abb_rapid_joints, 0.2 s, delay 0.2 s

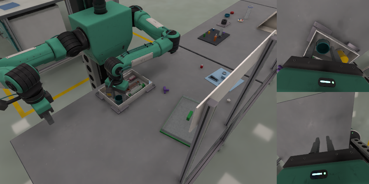R joints 145 84 -122 102 -80 111 -73, 449 -559 184, 0 0 -100, -100 -2 0, 23. L joints 91 -12 -87 85 91 -93 -153, 440 -222 36, 0 0 -100, -94 -35 0, 53. Torso joints 459. Base. Camera 1002 -592 749, -52 47 -71, 69 72 -3
T_ROB_R: MoveAbsJ [144.8,84.1,-122.1,102.2,-80.1,110.9,-72.6], vmax, fine, tool0;
T_ROB_R: g_MoveTo 23.4;
T_ROB_L: MoveAbsJ [91.0,-11.6,-86.9,84.6,90.8,-93.0,-153.1], vmax, fine, tool0;
T_ROB_L: g_MoveTo 53.1;
Set_torso [458.8];
Set_base [0.0,0.0,0.0];

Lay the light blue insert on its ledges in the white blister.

T_ROB_L: MoveAbsJ [93.8,-11.7,-84.3,84.1,93.2,-95.2,-153.3], vmax, fine, tool0;
